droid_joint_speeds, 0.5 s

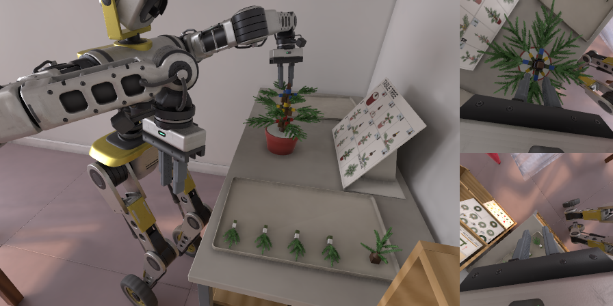R joints 107 54 -91 111 100 -107 -26, 396 -252 1050, -2 -16 -99, -99 12 0, 25. L joints 112 -15 93 114 -99 -98 37, 351 403 1042, 22 -22 -95, -72 -70 0, 25. Torso joints 402. Base. Camera 689 -515 1376, -44 70 -56, 84 54 1

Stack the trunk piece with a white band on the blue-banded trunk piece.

[0.00, 0.00, 0.00, 0.00, 0.00, 0.00, 0.00, 0.77, 0.32, 0.67, -0.07, -0.41, -0.32, 0.01, -0.18, 0.67, -0.001, 0.000, 0.000, 0.000]
